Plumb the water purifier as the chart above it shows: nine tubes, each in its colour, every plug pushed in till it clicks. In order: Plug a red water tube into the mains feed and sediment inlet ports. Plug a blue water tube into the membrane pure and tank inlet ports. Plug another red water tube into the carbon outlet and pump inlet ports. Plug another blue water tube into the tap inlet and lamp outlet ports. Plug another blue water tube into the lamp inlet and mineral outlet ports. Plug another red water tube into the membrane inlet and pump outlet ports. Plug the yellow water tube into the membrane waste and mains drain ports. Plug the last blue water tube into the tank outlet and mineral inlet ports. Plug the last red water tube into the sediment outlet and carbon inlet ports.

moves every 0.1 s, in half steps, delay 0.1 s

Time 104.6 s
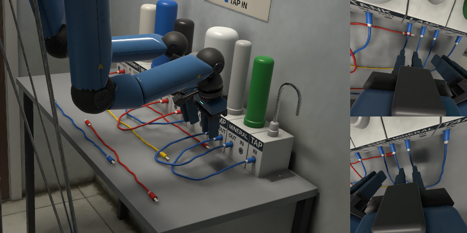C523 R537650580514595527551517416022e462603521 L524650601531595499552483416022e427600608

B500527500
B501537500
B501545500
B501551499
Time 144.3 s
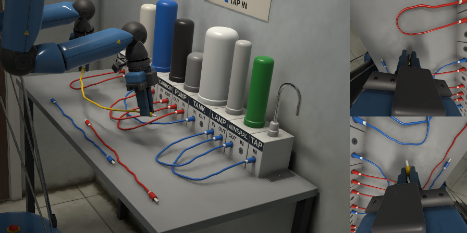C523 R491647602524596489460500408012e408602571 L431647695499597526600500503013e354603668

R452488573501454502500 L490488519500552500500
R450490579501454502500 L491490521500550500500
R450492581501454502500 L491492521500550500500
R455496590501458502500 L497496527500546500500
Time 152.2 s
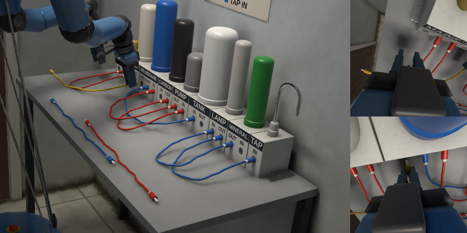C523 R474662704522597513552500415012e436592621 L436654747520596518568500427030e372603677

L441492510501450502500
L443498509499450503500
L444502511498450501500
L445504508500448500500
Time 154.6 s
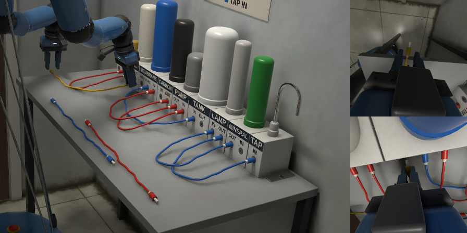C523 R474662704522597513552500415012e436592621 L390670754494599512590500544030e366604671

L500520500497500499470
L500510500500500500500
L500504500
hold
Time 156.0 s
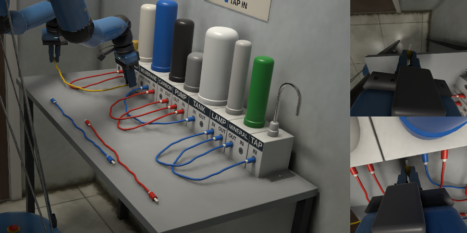C523 R474662703522597513552500415012e436592621 L393659753493597525596500528013e364603666

L545466498500550500500
L545466495500550500500
L546468492499548498500
L549478489499548498500
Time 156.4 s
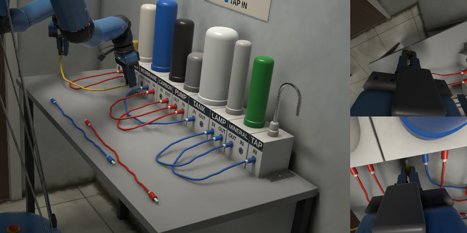C523 R474662704522597513552500415012e436592621 L403651752502597526600500491013e364604667

L553488484500550500500
L556498477500550500500
L557506475500548500500
L558508472499548498500
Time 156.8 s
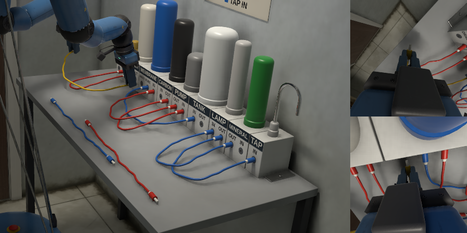C523 R474662704522597513552500415012e436592621 L415648749511597523589500455013e365604669

L558508472499550498500
L559510474500548500500
L561514477500544500500
L567528488499532498500
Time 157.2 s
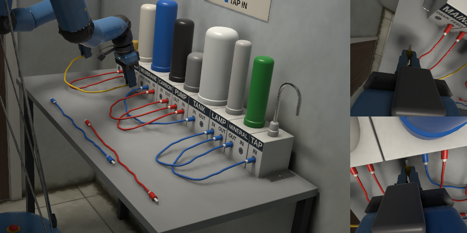C523 R474662704522597513552500415012e436592621 L428650743519597517566501425013e366604671

L572540501499520498500
L566544511500510500500
L557538516
L537526513
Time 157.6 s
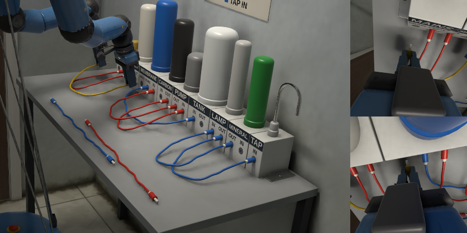C523 R474662704522597513552500415012e436592621 L443658742522597513552500414013e373603678

L519512510
hold
L501500502
hold
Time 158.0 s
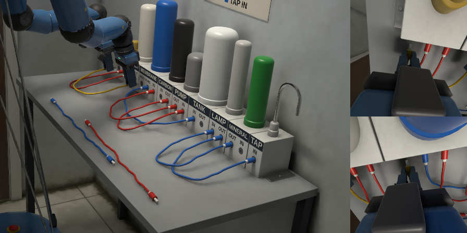C523 R474662704522597513552500415012e436592621 L448662745522597514552500415013e378602682

hold
L500498500
hold
hold
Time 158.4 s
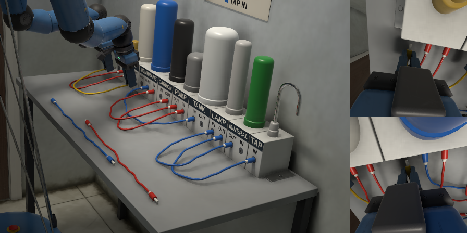C523 R474662704522597513552500415012e436592621 L448662745522597514552500415013e378602682

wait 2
R503500501 L503500501498500501500
R506498503 L506500503498500504500
R512498505 L510498506497500506500
R516500507 L513498506497500506500
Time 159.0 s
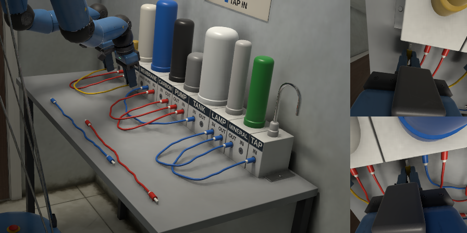C523 R474662704522597513552500415012e436591621 L449662745521597513552500415013e379602683

R517500509 L517498509
R518498511 L519500510
R520498511 L520500511
R524498514 L521498513
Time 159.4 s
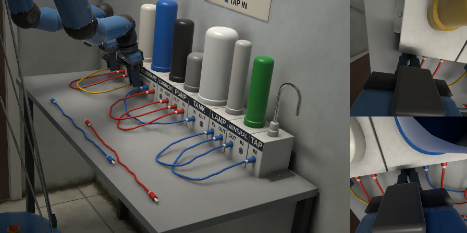C523 R477662706522597513552500415012e438589624 L452662747518598511552500415013e383600686

R524498514 L521498513
R527498515 L524498514
hold
R517500509 L515498510
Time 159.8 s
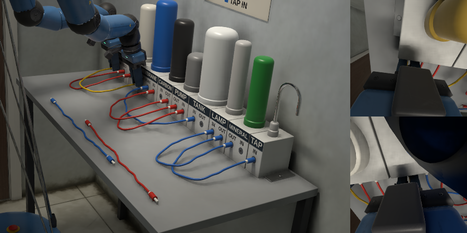C523 R479662707521597512552500415012e440586628 L454662748517598510552500415013e386599689

R510500506 L507498505
R504498502 L501498502
R501498497 L497498499501500497500
R498498497 L495498496
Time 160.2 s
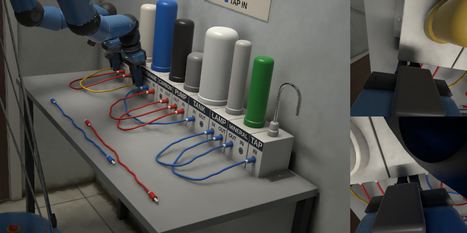C523 R479662707521597513552500415012e440588627 L454662748517598511552500415013e385599688

L495498496
hold
hold
R498498497500500500514 L495498496500500500514
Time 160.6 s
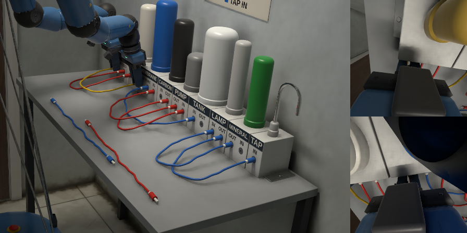C523 R479662707522597513552500415012e439588626 L454662748518598511552500415013e385600687

R498498497500500500510 L495498496500500500509
hold
hold
hold
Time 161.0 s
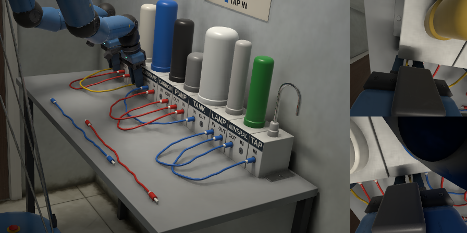C523 R479662707522597513552500415026e439588625 L454662748518598511552500415025e384600687

hold
R496492498 L496490498
R488476491 L487474494
R470460483 L470458483
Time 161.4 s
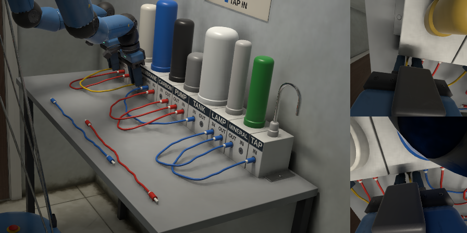C523 R478660706522597513552500415022e439589625 L453661747518598511552500415022e383600687

R448448470 L448448470
R441452465 L443452464
R450470469 L450470469
R469488481 L467486482
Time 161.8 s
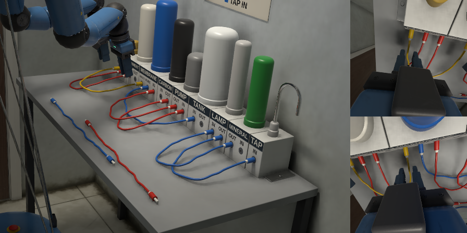C523 R468650700522597514552500415022e433594616 L443651741519598511552500415022e376602680

R487498494 L487496494
hold
R501500502
hold
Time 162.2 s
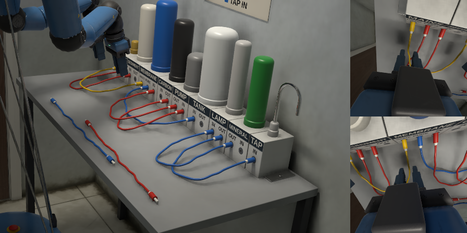C523 R465650698522597513552500415022e431596613 L440650739519598511552500415022e372603677

B500497500
B500486500
B500472499
B500460499
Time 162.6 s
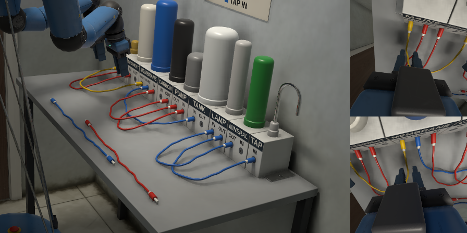C523 R467650696522597513552499415022e433596611 L441650737519598510552499415022e374603675

B500451499
B500446498
B499448498
B499454499
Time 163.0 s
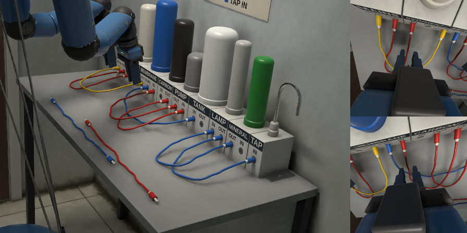C523 R480650675522597513552500414022e443596594 L454650717518598511552500414022e385603658

B500463500
B500475500
B500489499
hold
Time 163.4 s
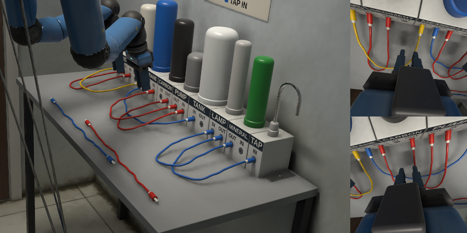C523 R487650663522597514552501414022e452596579 L462649704518598511552500414022e393603643

hold
hold
hold
hold
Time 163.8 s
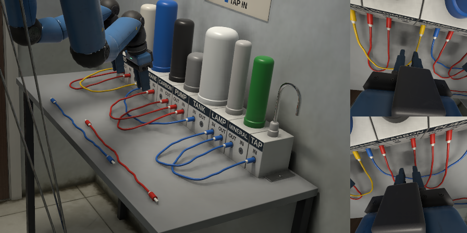C523 R486650664522597513552500414022e452596579 L461650705519598511551500414022e394603643

R498500476500506500496 L490500490500494500500
R492502454500514500500 L474502483500486500500
R484506427500522500500 L456506472502478499500
R479508402500532500500 L444506463502470499500
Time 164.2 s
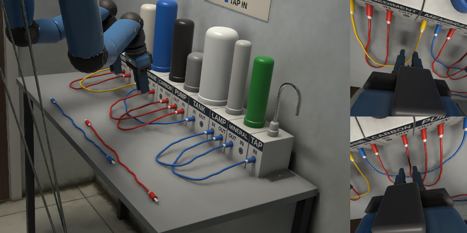C523 R486650656523597512545500411022e451598574 L458650702518598512558500418022e391603640

R479506394500538500500 L441504460500462500500
R481504398500542500500 L443502461501456502500
R484504408499548498500 L451502466503452501500
R484502415497552499500 L454502471502450499500
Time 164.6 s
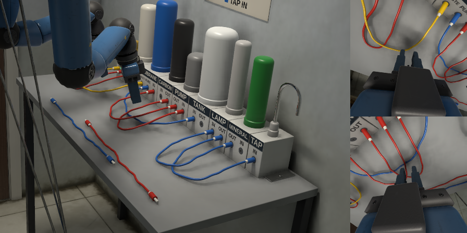C523 R481651634525597505517501401018e446603556 L445651693513597518579501439022e381603630

R484500419498552501500 L454502471502450499500
R484502419500552500500 L452502472500450500500
R485504417500552500500 L451502470500450500500
R484504415498550501500 L452504468503450501500
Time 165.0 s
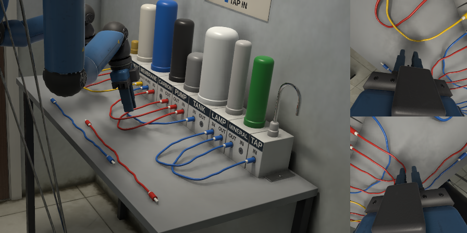C523 R478652616525597495477501403018e442604544 L435652687506597523597500474022e372601623

R482506416498550501500 L453506467503448501500
R483506418499552498500 L453506469502448499500
R482508416499550498500 L450508469500450500500
R480510412500548500500 L450510464500452500500
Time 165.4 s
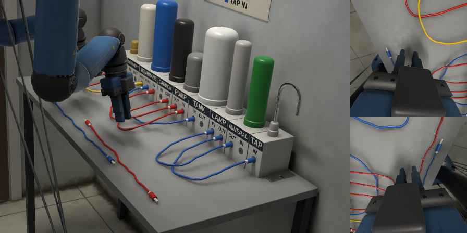C523 R475653597521597485441501419018e439603531 L424653680496597525599500513022e363599618

R478516404498546501500 L446516462502454499500
R479520402498542501500 L443520461502458499500
R482518420500532500500 L453516467500468500500
R487512445500522500500 L469512478500480500500
